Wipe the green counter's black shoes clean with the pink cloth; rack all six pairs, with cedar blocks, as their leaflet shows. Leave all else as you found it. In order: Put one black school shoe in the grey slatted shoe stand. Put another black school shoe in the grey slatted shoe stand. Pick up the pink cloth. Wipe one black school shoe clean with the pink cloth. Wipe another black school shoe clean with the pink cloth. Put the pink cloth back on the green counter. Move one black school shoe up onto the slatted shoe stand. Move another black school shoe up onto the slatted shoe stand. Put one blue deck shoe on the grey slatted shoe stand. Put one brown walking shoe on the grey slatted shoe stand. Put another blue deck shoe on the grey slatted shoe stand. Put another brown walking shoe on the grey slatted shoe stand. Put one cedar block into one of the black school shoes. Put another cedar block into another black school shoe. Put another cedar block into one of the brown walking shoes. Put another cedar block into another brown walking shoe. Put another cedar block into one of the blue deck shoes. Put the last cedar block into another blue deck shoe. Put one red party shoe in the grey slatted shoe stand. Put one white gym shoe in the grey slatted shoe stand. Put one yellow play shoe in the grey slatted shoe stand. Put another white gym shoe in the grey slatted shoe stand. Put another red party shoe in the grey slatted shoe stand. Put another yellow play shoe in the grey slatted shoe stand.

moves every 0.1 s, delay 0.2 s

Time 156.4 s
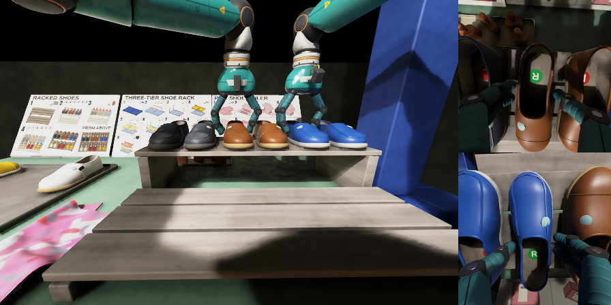C515 R549514365501600500400501497059t500461646i512537647m488537647e583444299 L506515366501598519600499500060t500539645i512463646m488460646e448463308 E500515

R506469478500493500500 L499447500
R510478462500488500500 L498442499
R512492447500484500500 L495447498t500497500i500503500m500503500
R514499438499482500500 L484464497499502501500t500488500i500512500m500511500
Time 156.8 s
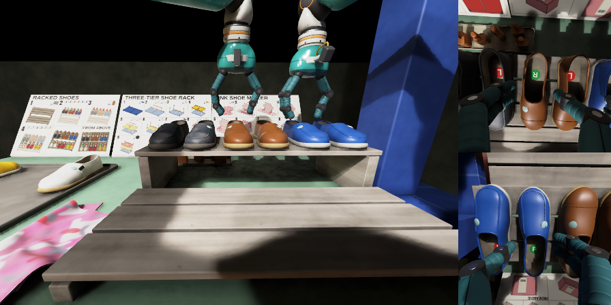C515 R550502361501600501400501491059t500461646i512537647m488537647e587437295 L506499366501598519600499500060t500539645i512462646m488461646e450454307 E500515

R515500435499480501500e545492462 L469483497499504502500t500488500m500512500
R515501434499479501500e542496460 L453502497499505502500t500490500i500511500m500512500
R514501434499480501500t500501500e539501460 L442513495498506501500i500505500m500505500
R515502435499480500500e535506461 L437519494498507502500t500499500i500501500m500501500
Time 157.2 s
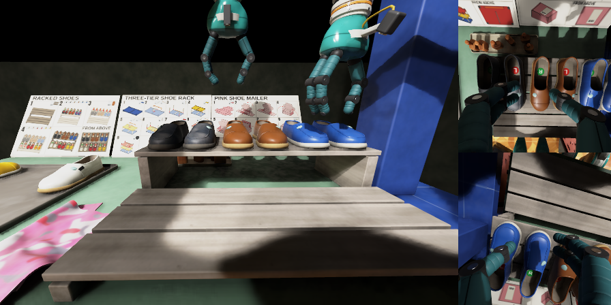C515 R556500336501600501406501465060t500461646i512537647m488537647e606432280 L499483365500598519600501497043t500530646i512471647m488469647e446446305 E500515

R515501439499481500500e531508461 L437519494498507502500t500495499i500503499m500503499
R511502453498486500500 L437521494497507502500t500499500i500501500m500502500
R507501469498491500500 L437520495498507501500t500497500i500502500m500503500
R503500485499495500500 L437520495498507501500t500501501i500500501m500501501
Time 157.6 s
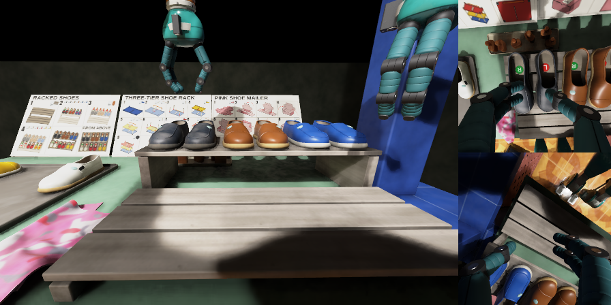C515 R562501308500600502420501439059t500461646i512537647m488537647e622434262 L473490363499599517599503487033t500525645i512476646m488474646e420451304 E500515

R501500496 L437520494497507502500t500501500
L438519495498507502500
L437520495498507502500
L437520494498507502500
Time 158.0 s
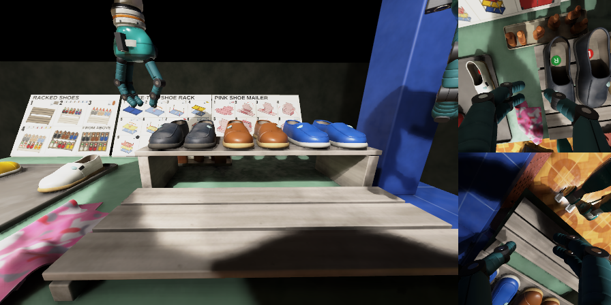C515 R564501300500600501426500433059t500461646i512537647m488537647e626436257 L445499360499599514597504476030t500524646i512476647m488476647e400456296 E500515

L437519494498507501500
L438519494498507501500
L437520494498506502500
L438520494498507502500e484502482
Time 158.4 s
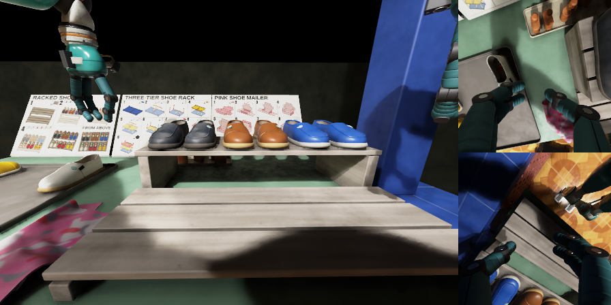C515 R564501300500600500426500433059t500461646i512537647m488537647e626436257 L418507358498599511594505466031t500524645i512476647m488477647e386459285 E500515

L438519495498507501500
L439519495498507501500
L442518494498507501500
R500500500 L456514495499505501500
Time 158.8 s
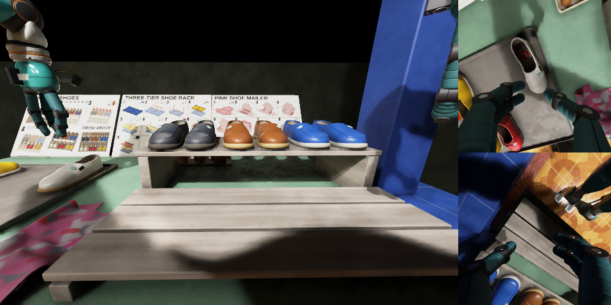C515 R564501300500600500426500433059t500461646i512537647m488537647e626436257 L391516356498600508590506456031t500524645i512476647m488477647e379461278 E500515

L472509497500503501500
L486504499
hold
hold
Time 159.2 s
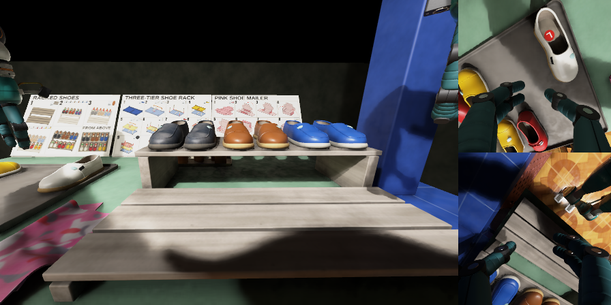C515 R564501300500600500426500433059t500461646i512537647m488537647e626436257 L371522354497600507586506449031t500524645i512476647m488477647e377464276 E500515

hold
hold
B500500499
B499503493
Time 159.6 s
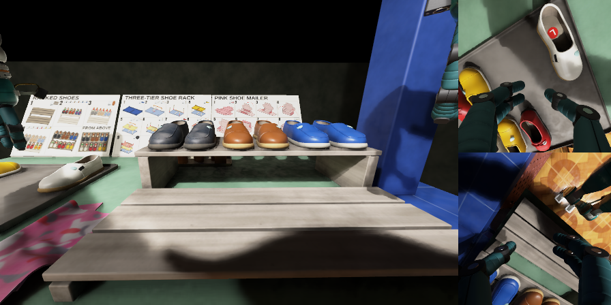C515 R564501300500600500426500433059t500461646i512537647m488537647e626435257 L370522354497600507586506449031t500524645i512476647m488477647e377464275 E500515

B498508481
B496515465
B494521451
B493525441
